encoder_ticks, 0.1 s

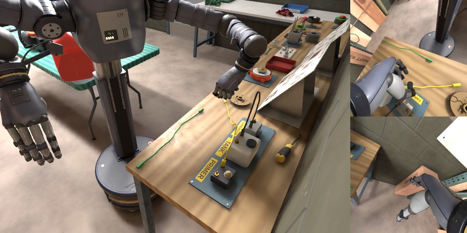R joints -26 121 19 115 82 -42 51, 523 -342 271, 0 0 -100, 100 0 0, 96, tips 15 -12 123, 21 106 124, 4 106 125, -13 107 122, -28 104 102. L joints 67 50 -65 87 97 -95 -67, 498 284 146, -6 30 -95, 25 93 28, 13, tips 18 -27 106, 17 -67 108, 7 -43 74, -10 -40 66, -21 -39 59. Torso joints 765. Base. Camera 977 -294 626, -64 43 -63, 56 83 0
1751,3423,2269,3361,2980,1570,2629,96,15,-12,123,21,106,124,4,106,125,-13,107,122,-28,104,102,2809,2620,1304,3033,3152,967,1288,13,18,-27,106,17,-67,108,7,-43,74,-10,-40,66,-21,-39,59,765,0,0,2048

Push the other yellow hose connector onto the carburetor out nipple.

1751,3423,2269,3361,2980,1570,2629,96,15,-12,123,21,106,124,4,106,125,-13,107,122,-28,104,102,2783,2625,1295,2965,3194,904,1182,13,18,-27,106,17,-68,108,7,-43,74,-10,-40,66,-22,-39,59,765,0,0,2048
